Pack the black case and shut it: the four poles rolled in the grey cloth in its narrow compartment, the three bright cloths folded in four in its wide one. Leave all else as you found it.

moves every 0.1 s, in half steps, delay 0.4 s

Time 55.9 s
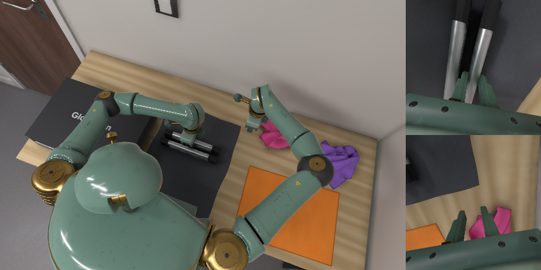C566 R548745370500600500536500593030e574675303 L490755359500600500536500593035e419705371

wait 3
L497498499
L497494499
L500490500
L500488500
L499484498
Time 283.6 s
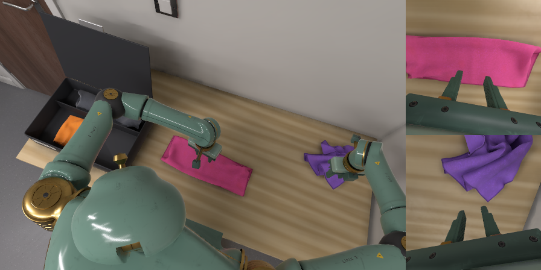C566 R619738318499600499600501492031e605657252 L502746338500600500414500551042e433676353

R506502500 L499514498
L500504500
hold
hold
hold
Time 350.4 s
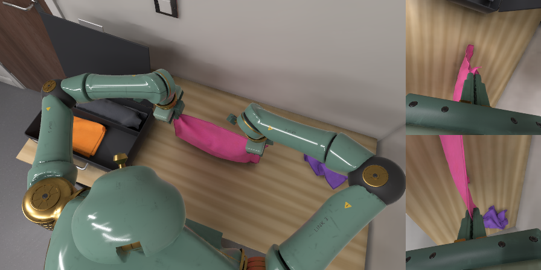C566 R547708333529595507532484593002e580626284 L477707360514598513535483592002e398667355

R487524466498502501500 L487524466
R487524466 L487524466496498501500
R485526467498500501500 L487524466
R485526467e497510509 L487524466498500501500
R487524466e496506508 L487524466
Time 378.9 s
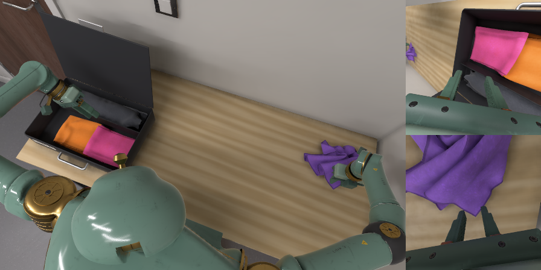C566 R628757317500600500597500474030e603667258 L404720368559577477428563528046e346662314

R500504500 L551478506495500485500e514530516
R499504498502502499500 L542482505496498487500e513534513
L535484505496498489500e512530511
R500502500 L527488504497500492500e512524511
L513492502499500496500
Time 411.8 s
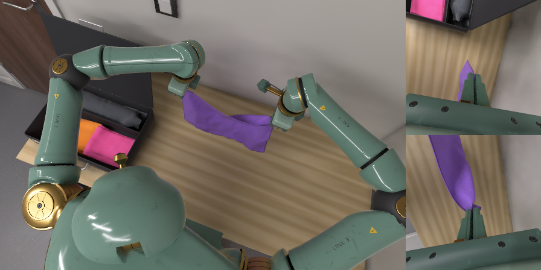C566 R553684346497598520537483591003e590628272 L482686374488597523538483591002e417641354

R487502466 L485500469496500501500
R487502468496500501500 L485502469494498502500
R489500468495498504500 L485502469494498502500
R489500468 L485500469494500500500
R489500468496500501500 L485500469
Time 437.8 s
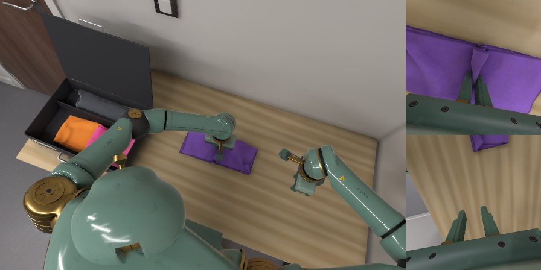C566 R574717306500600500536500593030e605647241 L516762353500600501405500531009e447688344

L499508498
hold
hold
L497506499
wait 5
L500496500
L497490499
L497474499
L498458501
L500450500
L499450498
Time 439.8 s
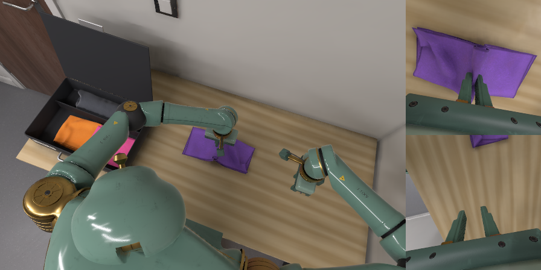C566 R574717306500600500536500593030e605647241 L516748353500600500405500531008e445681348

L487450494
L485450492
L485452492500502500500
L482454491
L480456490
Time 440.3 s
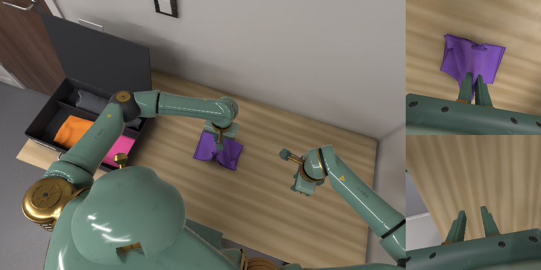C566 R574717306500600500536500593030e605647241 L514735352500600500405500531008e443674350

L473462490
L469470489498502501500
L463478489
L458482489499502498500
L455486486
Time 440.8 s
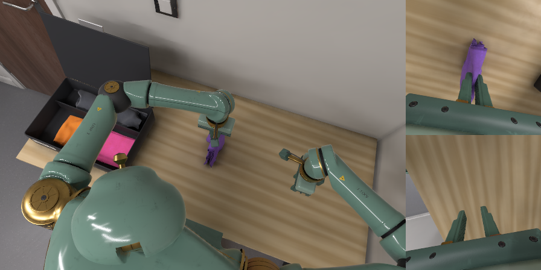C566 R574717306500600500536500593030e605647241 L509722350501600500405500532008e437663354

L453490486497502499500
L451492487
L449490487499502498500
L449490487
L451492485
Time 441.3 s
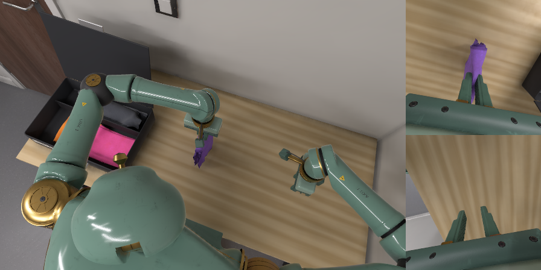C566 R574717306500600500536500593030e605647241 L497717346502600499406502534008e425660356

L451492485497500499500e453502499
L451492487497502499500
L450492489
L451494491499502498500
L451498491
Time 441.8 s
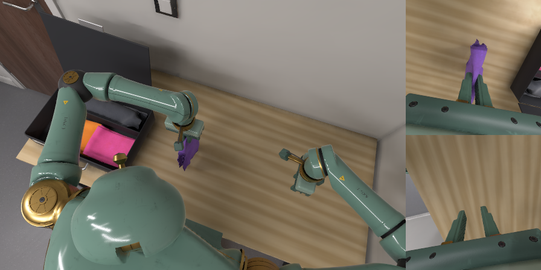C566 R574717306500600500536500593030e605648241 L484715342504600499406504535008e411659357

L449500494497500499500
L450502496
L450502496499500498500
L449504498499500498500
L449504498
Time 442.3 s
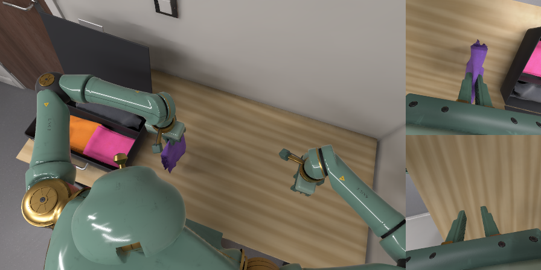C566 R574717306500600500536500593030e605648241 L471714340506600498407506536008e399659355

L448504496499500498500
L451504498
L451502498497500499500
L454502496
L465502497
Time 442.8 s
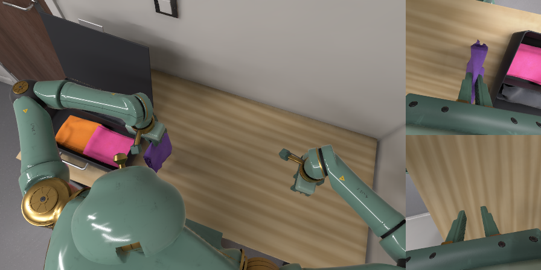C566 R574717306500600500536500593030e605648241 L456715339509600497407509536008e379661348

L478502499500500500500
hold
L497500499
hold
hold
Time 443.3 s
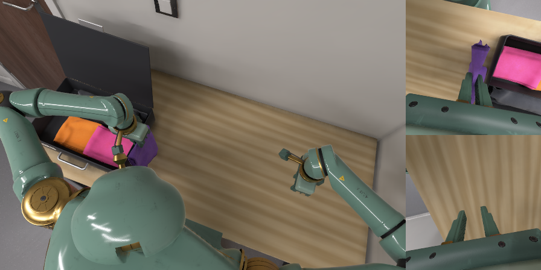C566 R574717306500600500536500593030e605648241 L446716339510599496407511535008e369661342

hold
hold
hold
hold
hold
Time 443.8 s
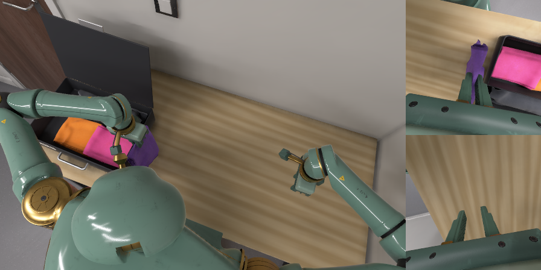C566 R574717306500600500536500593030e605648241 L445716338510599496407511535008e368661341

hold
hold
L496500499
L490502501
L480506503499500498500
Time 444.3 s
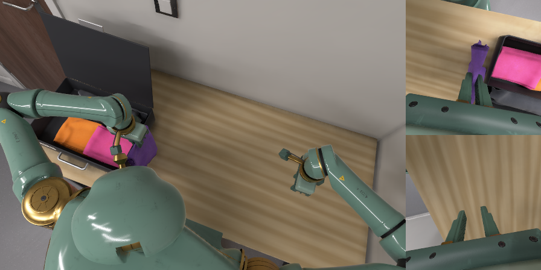C566 R574717306500600500536500593030e605648241 L445716339510599496407510535008e368661341

L471508501499500496500
L469510502
L469510502501500497500
L468512504499502498500
L468514506499502496500
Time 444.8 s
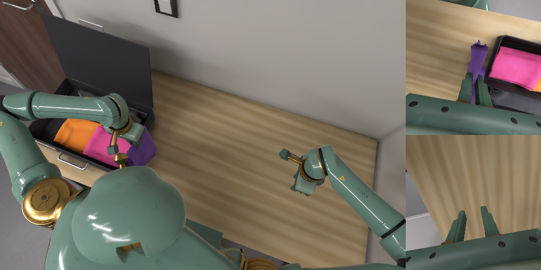C566 R574717306500600500536500593030e605648241 L441717339511599495407512535008e363662337

L470516506499500496500
L470516506
L471518508499500498500
L473518509499500496500
L473518509
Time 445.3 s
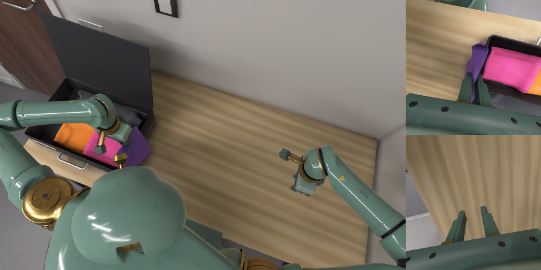C566 R574717306500600500536500593030e605648241 L433721340514599495408515536008e354663328

L474518511499500498500
L475518513499500496500
L475518513499500496500
L473518513499500496500
L473518513
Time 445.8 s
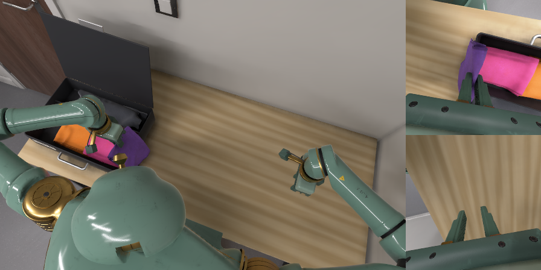C566 R574717306500600500536500593030e605648241 L426726342516598494408517536008e350663322

L475518515499500498500
L475518515499500496500
L475518513
L475518513499498496500
L475518513499498496500
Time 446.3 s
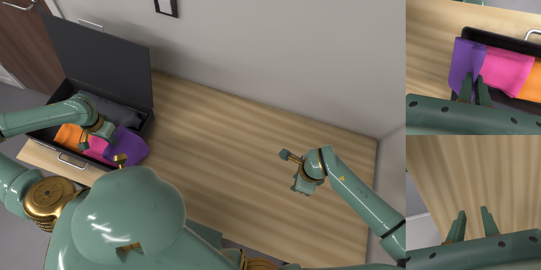C566 R574717306500600500536500593030e605648241 L419731346519598492409521536008e347663316

L475518513499500496500
L475518513
L475518513499500496500
L475518513499500496500
L475518513499500496500
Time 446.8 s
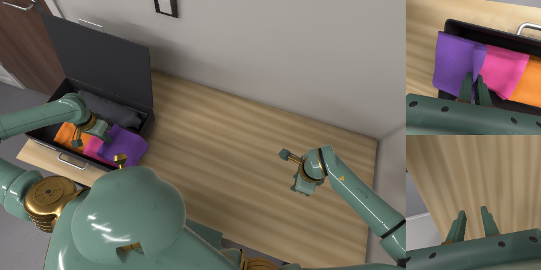C566 R574717306500600500536500593030e605648241 L412736350523597491410525535008e345662312

L475518513499500496500
L475518513499500496500
L474520511499500496500
L474520511499500496500
L473518509499500496500
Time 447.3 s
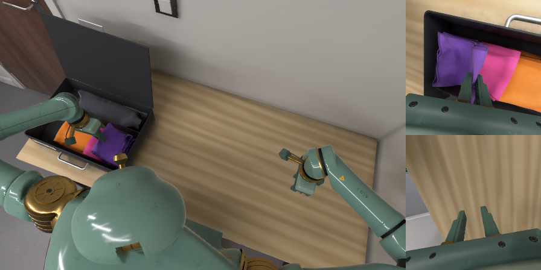C566 R574717306500600500536500593030e605648241 L404742354527596490411529535008e344662311

L475518508499500496500
L476518510499500496500
L478518510499500496500
L483514506499500496500
L489508504
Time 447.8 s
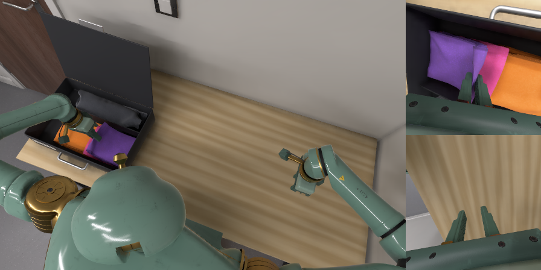C566 R574717306500600500536500593030e605648241 L397747357530595488412533534008e344662310

hold
hold
hold
L498498501500500500507
L496496501500500500516
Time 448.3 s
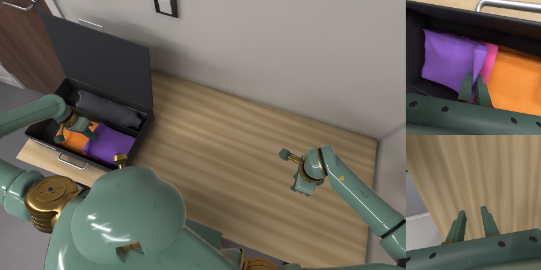C566 R574717306500600500536500593030e605648241 L393751359533593487413536534008e344663311

L496496501
L494498500
L492496501
L491494503500500500503
L489488506
L485480505500500500503
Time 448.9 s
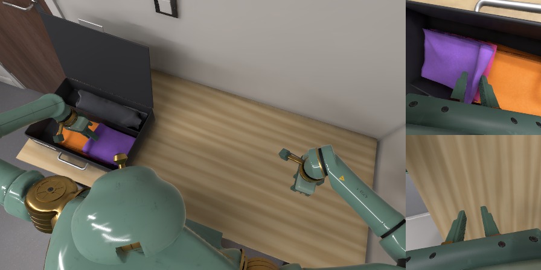C566 R574717306500600500536500593030e605648241 L392750359533593487413536534024e344663311

L477466508502502499500
L472452511504504501500
L482442510509514501500
L498436507514524504500
L506436506515528506500
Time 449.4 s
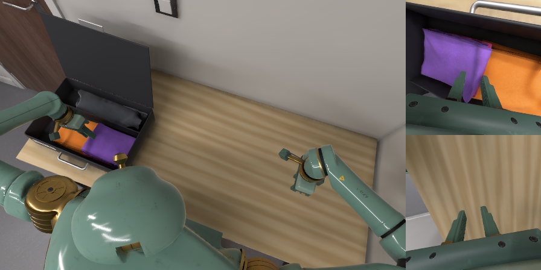C566 R574717306500600500536500593030e605648241 L389748360533593487413536534030e344662310

L508436506516528505505
L510440505516528505500
L510446505514528504497
L511454507512530504500
L511464507510532505500
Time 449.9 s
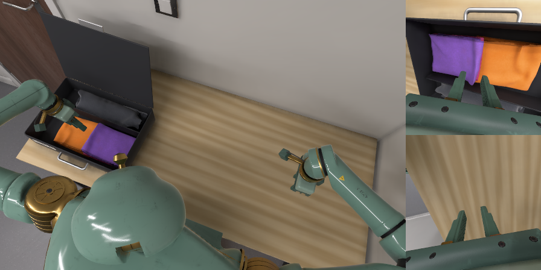C566 R574717306500600500536500593030e605648241 L386732362529595491419529551030e341658304

L511468507510532505500
L511468507510530505500
L511468507510530505500
L513468506511530507500
L513468506509530508500
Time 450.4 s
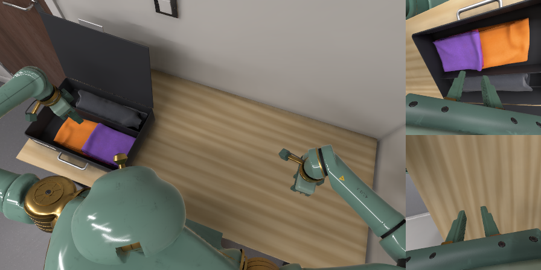C566 R574717306500600500536500593030e605648241 L389717364523597497438517577032e341657304

L511468507508530506500
L511468509510532505500
L511468509510532505500
L511468507510530505500
L513470506510530505500
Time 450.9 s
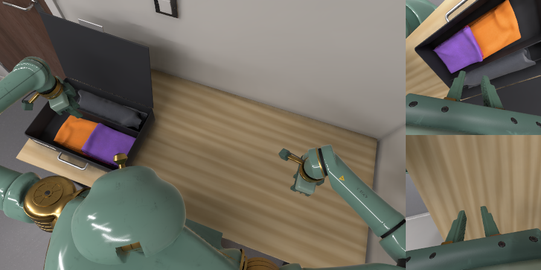C566 R574717306500600500536500593030e605648241 L392709366517599500460506591032e342658307

L513468508511530507500
L511468509511530507500
L511468507510530505500
L510472505508528504500
L508478506506520504500
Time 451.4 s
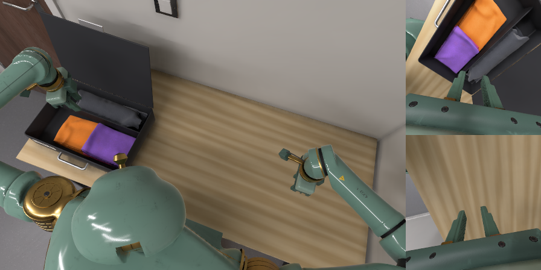C566 R574717306500600500536500593030e605648241 L396700369513599506492495600032e344658311

L506486504505512503500
hold
hold
L499498498500500500500
hold
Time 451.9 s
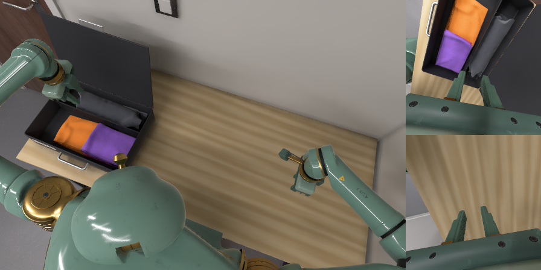C566 R574717306500600500536500593030e605648241 L398693371510599511516488598032e346658314

L500500500
L501500502
L503500501 B498501500
L505500503 B497502500
L505498503 B496502500
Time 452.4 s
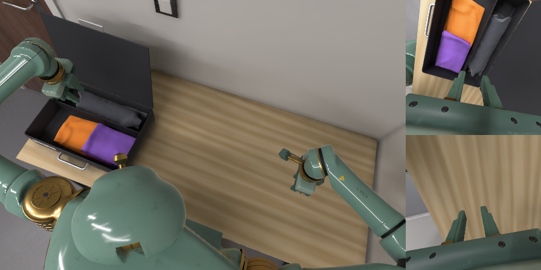C566 R574717306500600500536500593030e605648241 L399692371510599512518487597032e346658314

L509498508 B495502500
L511500509 B494503500
L511500509 B493504500
L512500511 B492505500
L515498512 B491505500
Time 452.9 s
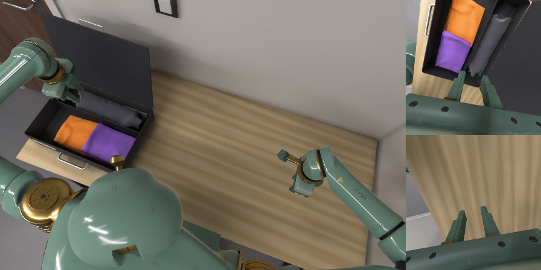C566 R573717304500600500536500593030e604648240 L399692371510599512518487597032e345658315

L517498513 B490505500
L520498515 B490506500
L520500516 B489506500
L519500519 B488507500
L520498516 B487507500
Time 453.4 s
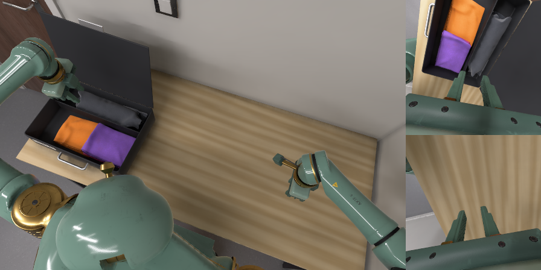C566 R569717302500600500536500593030e601648237 L399692371510599511518487597032e344659316

L523498518 B486507500
L525498519 B486507500
L523498520 B486508500
L523500520 B486508500
L523500520 B486508500
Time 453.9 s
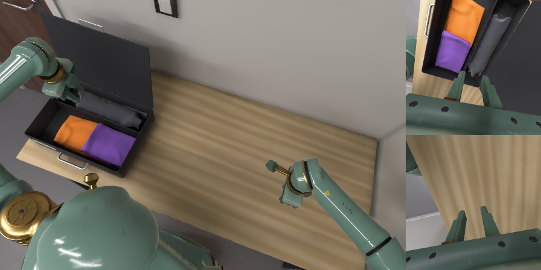C566 R563717297500600500536500593030e595648233 L398692371510599511518487598032e343660318

L526498521 B486508500
L526500521 B485508500
L523500520 B485508500
L523498518 B486508500
L523498520 B486508500
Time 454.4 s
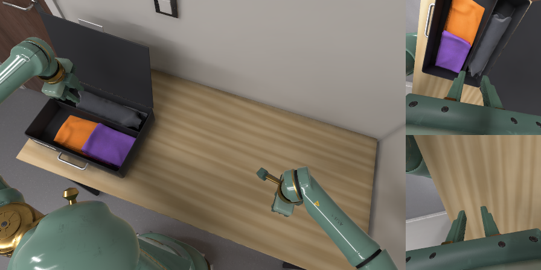C566 R557717291500600500536500593030e588648227 L398692371510599511518487598032e343661319

L524500521 B486507500
L523498520 B487507500
L522498516 B487507500
L520500516 B488507500
L520500516 B489506500
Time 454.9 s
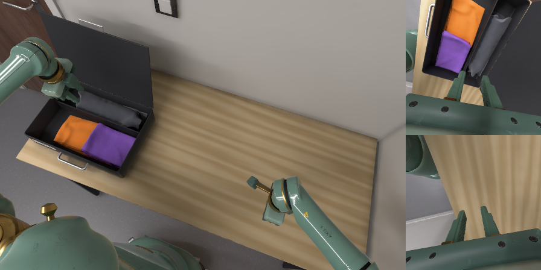C566 R549717284500600500536500593030e580648220 L398692372510599511518487598032e343662319

L518500515 B489506500
L517498513 B490505500
L515498512 B491505500
L515498512 B491505500
L512500511 B492504500
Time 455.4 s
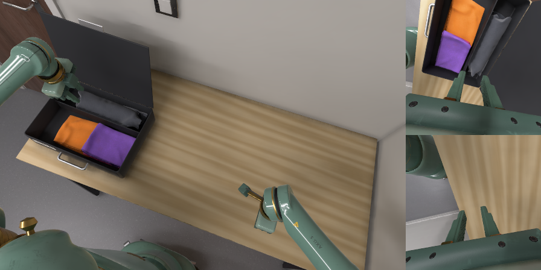C566 R543717280500600500536500593030e574648215 L398692372510599511518487598032e343662319

L509498508 B494503500
L510498505 B495503500
L508500506 B496502500
L503500503 B497501500
L503498501
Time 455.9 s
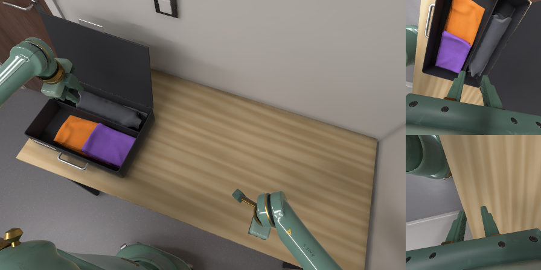C566 R540717276500600500536500593030e571648212 L398692371510599512518487597032e344662318

hold
hold
hold
L499500498
hold
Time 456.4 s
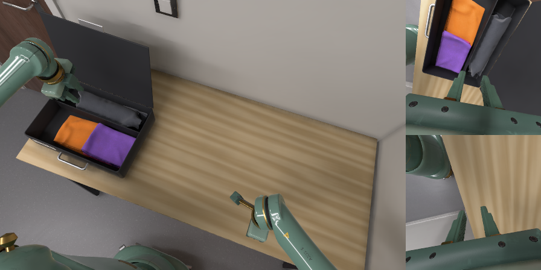C566 R538717275500600500536500593030e570648211 L398692371510599512518487597032e344662318

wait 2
L501490508504502499500
L502476518510504499500
L503458535516506499500
L504442549522508497500
L504434558527508497500
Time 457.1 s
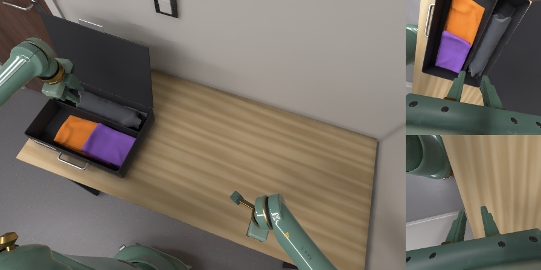C566 R539717275500600500536500593030e570648211 L398692372510599512518486597032e344662318

L505430559528508497500
L506430561528510497500
L507434565530510496500
L511442570528506495500
L515450575527504493500
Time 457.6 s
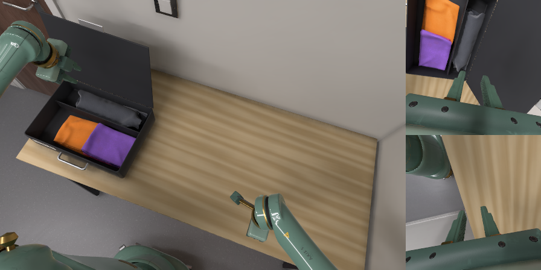C566 R539717275500600500536500593030e570648211 L399676386514594532525466591032e350658320

L518458578527504493500
L518466574523504494500
L514474554518502496500
L508482535514500497500
L504490518
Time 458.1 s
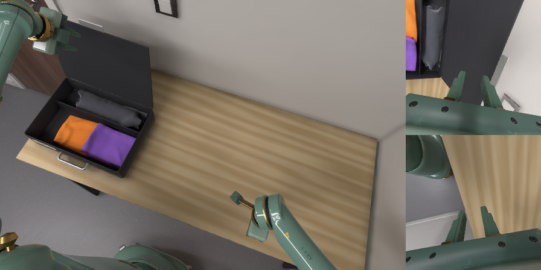C566 R539717275500600500536500593030e570648211 L402663403520584550528446579032e358655323

hold
hold
hold
L501504502502500499504
L503508508502500499505
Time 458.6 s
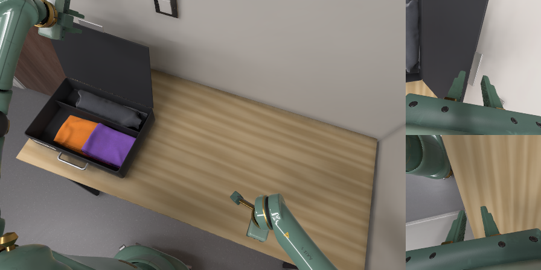C566 R538717275500600500536500593030e570648211 L405658414523577559528437572032e367652325

L505514515
L509520520500500500503
L510526524
L508526525
L508526523
